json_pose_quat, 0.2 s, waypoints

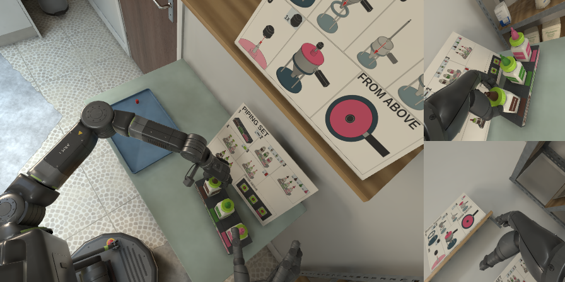R 531 -122 553, 63 77 11, 73 -63 26, 96, tips 15 -12 123, 21 106 124, 4 106 125, -13 107 122, -28 104 102. L 604 111 149, -1 1 -100, -72 69 1, 40, tips 15 -19 124, 24 -74 125, 6 -74 125, -10 -42 56, -22 -42 51. Base. Camera 359 -83 1067, 30 34 -89, 88 -45 13
{"right": {"position": [0.531, -0.122, 0.553], "rotation": [0.229, -0.559, -0.362, -0.710], "gripper": 0.096, "thumb": [0.015, -0.012, 0.123], "index": [0.021, 0.106, 0.124], "middle": [0.004, 0.106, 0.125], "ring": [-0.013, 0.107, 0.122], "little": [-0.028, 0.104, 0.102]}, "left": {"position": [0.604, 0.111, 0.149], "rotation": [0.003, 0.394, -0.919, -0.004], "gripper": 0.040, "thumb": [0.015, -0.019, 0.124], "index": [0.024, -0.074, 0.125], "middle": [0.006, -0.074, 0.125], "ring": [-0.010, -0.042, 0.056], "little": [-0.022, -0.042, 0.051]}, "base": [0.000, 0.000, 0.000]}

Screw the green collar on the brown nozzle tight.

{"right": {"position": [0.530, -0.121, 0.553]}, "left": {"position": [0.605, 0.112, 0.149], "rotation": [0.002, 0.190, -0.982, 0.000], "gripper": 0.025, "thumb": [0.015, -0.040, 0.119], "index": [0.023, -0.063, 0.123], "middle": [0.006, -0.063, 0.122], "ring": [-0.010, -0.042, 0.057], "little": [-0.021, -0.042, 0.051]}}
